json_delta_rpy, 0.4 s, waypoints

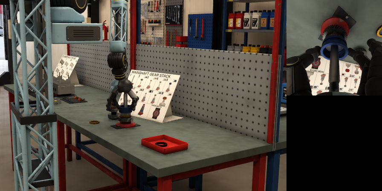R 452 320 111, 25 21 -94, -64 77 0, 65, tips 0 -45 174, 30 95 176, 0 44 176, -30 95 176. Camera -356 -1657 544, 41 89 -17, 91 -42 1

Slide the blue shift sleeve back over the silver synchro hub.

{"arm": {"position": {"x": 0.0, "y": 0.0, "z": -22.0}, "rotation": {"roll": 0.2, "pitch": -0.4, "yaw": 0.0}, "grip": 0.33, "thumb": {"thumb_x": 0.0, "thumb_y": 30.9, "thumb_z": -8.3}, "index": {"index_x": 0.0, "index_y": 0.3, "index_z": -0.1}, "middle": {"middle_x": 0.0, "middle_y": -46.2, "middle_z": -16.9}, "ring": {"ring_x": 0.0, "ring_y": -0.1, "ring_z": 0.1}}}
